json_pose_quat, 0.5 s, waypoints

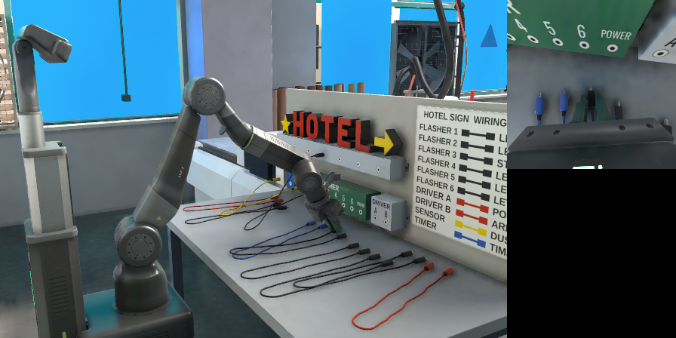R 654 -93 877, 56 14 -82, 24 -97 0, 14. Base. Camera -210 -1261 1383, 44 87 -21, 89 -45 -2
{"arm": {"position": [0.654, -0.093, 0.877], "rotation": [0.036, -0.947, -0.115, -0.299], "gripper": 0.014}, "base": [0.000, 0.000, 0.000]}

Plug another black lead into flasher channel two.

{"arm": {"position": [0.652, -0.093, 0.888], "rotation": [0.036, -0.946, -0.115, -0.300], "gripper": 0.000}}
